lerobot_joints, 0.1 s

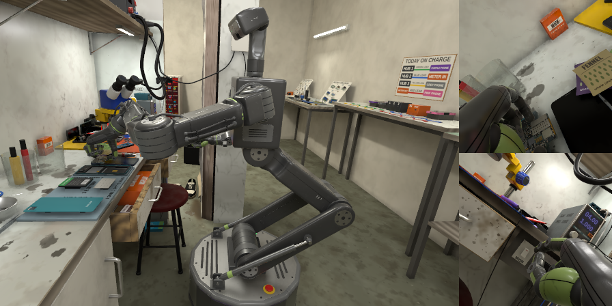R joints -64 40 27 109 23 27 23, 283 -448 636, 71 5 -70, 70 5 71, 0, tips 33 78 95, 29 110 121, 6 40 64, -10 38 59, -22 38 54. L joints 74 35 -80 103 38 -75 72, 563 102 752, 12 -5 -99, -99 -1 -12, 21, tips 17 -21 107, 17 -71 108, 6 -45 65, -10 -42 58, -22 -41 52. Torso joints 227. Base. Camera 168 978 1071, -7 -95 -30, -100 5 5
{"right_j1.pos": -64.0, "right_j2.pos": 40.3, "right_j3.pos": 26.7, "right_j4.pos": 109.2, "right_j5.pos": 23.3, "right_j6.pos": 26.5, "right_j7.pos": 23.2, "right_grip.pos": 0, "right_thumb_x.pos": 33.0, "right_thumb_y.pos": 78.1, "right_thumb_z.pos": 94.7, "right_index_x.pos": 28.6, "right_index_y.pos": 109.9, "right_index_z.pos": 121.3, "right_middle_x.pos": 5.5, "right_middle_y.pos": 40.1, "right_middle_z.pos": 64.1, "right_ring_x.pos": -10.0, "right_ring_y.pos": 37.8, "right_ring_z.pos": 58.5, "right_little_x.pos": -22.1, "right_little_y.pos": 37.6, "right_little_z.pos": 54.3, "left_j1.pos": 74.4, "left_j2.pos": 35.2, "left_j3.pos": -79.6, "left_j4.pos": 103.2, "left_j5.pos": 38.0, "left_j6.pos": -75.1, "left_j7.pos": 71.9, "left_grip.pos": 22, "left_thumb_x.pos": 17.0, "left_thumb_y.pos": -21.3, "left_thumb_z.pos": 106.7, "left_index_x.pos": 17.2, "left_index_y.pos": -70.5, "left_index_z.pos": 107.8, "left_middle_x.pos": 6.4, "left_middle_y.pos": -44.9, "left_middle_z.pos": 64.8, "left_ring_x.pos": -10.3, "left_ring_y.pos": -41.6, "left_ring_z.pos": 57.6, "left_little_x.pos": -21.5, "left_little_y.pos": -41.4, "left_little_z.pos": 52.3, "t1.pos": 226.8, "forward.pos": 0.0, "left.pos": 0.0, "turn_left.pos": 0.0}

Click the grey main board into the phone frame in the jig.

{"right_j1.pos": -64.0, "right_j2.pos": 40.3, "right_j3.pos": 26.7, "right_j4.pos": 109.2, "right_j5.pos": 23.3, "right_j6.pos": 26.5, "right_j7.pos": 23.2, "right_grip.pos": 0, "right_thumb_x.pos": 33.2, "right_thumb_y.pos": 77.6, "right_thumb_z.pos": 94.8, "right_index_x.pos": 29.1, "right_index_y.pos": 109.8, "right_index_z.pos": 121.6, "right_middle_x.pos": 5.5, "right_middle_y.pos": 39.7, "right_middle_z.pos": 64.6, "right_ring_x.pos": -10.1, "right_ring_y.pos": 37.8, "right_ring_z.pos": 58.4, "right_little_x.pos": -21.9, "right_little_y.pos": 37.5, "right_little_z.pos": 54.2, "left_j1.pos": 74.1, "left_j2.pos": 37.5, "left_j3.pos": -78.2, "left_j4.pos": 99.6, "left_j5.pos": 43.8, "left_j6.pos": -73.7, "left_j7.pos": 67.5, "left_grip.pos": 6, "left_thumb_x.pos": 16.6, "left_thumb_y.pos": -24.4, "left_thumb_z.pos": 105.3, "left_index_x.pos": 17.9, "left_index_y.pos": -65.1, "left_index_z.pos": 106.1, "left_middle_x.pos": 6.4, "left_middle_y.pos": -45.0, "left_middle_z.pos": 64.8, "left_ring_x.pos": -9.6, "left_ring_y.pos": -41.2, "left_ring_z.pos": 58.2, "left_little_x.pos": -21.0, "left_little_y.pos": -40.8, "left_little_z.pos": 52.4, "t1.pos": 226.8, "forward.pos": 0.0, "left.pos": 0.0, "turn_left.pos": 0.0}
